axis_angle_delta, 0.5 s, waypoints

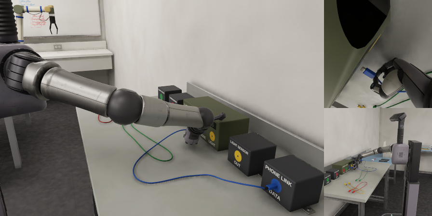R 593 -232 862, 47 87 -13, -17 -5 -98, 0, tips 14 30 90, 16 43 91, 6 38 53, -8 35 47. Base. Camera -45 -930 1292, 55 77 -33, 81 -59 -1

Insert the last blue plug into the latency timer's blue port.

position: 1.3 -0.4 -0.1; rotation: -0.30 0.68 0.67 0.1; thumb: 0.2 1.1 -0.6; index: 0.2 -0.9 -0.6; middle: 0.0 0.0 0.0; ring: 0.0 0.0 0.0
base: 0.0 0.0 0.0
